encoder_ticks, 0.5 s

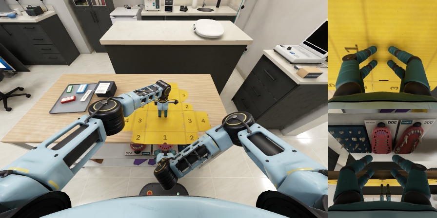R joints 63 10 -123 115 18 -91 35, 308 -7 -16, 57 0 -82, 0 100 0, 41, tips 19 -28 131, 19 29 131, -19 28 131, -19 -28 131. L joints 71 -7 -94 32 81 -73 41, 559 6 17, 0 0 -100, -100 0 0, 23, tips 18 20 131, 19 -19 131, -19 -20 131, -19 20 131. Torso joints 749. Base. Head 0 52. Camera 123 0 622, 62 0 -79, 0 -100 0
2765,2165,644,3356,2253,1016,2445,41,19,-28,131,19,29,131,-19,28,131,-19,-28,131,2856,1970,982,2416,2967,1213,2516,23,18,20,131,19,-19,131,-19,-20,131,-19,20,131,749,0,0,2048,2047,2641

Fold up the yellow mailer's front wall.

2768,2167,647,3353,2256,1022,2441,41,19,-29,131,19,29,131,-19,28,131,-19,-28,131,2843,1950,981,2374,2968,1224,2495,4,18,13,129,19,-7,126,-19,-8,127,-19,8,126,747,0,0,2048,2047,2641
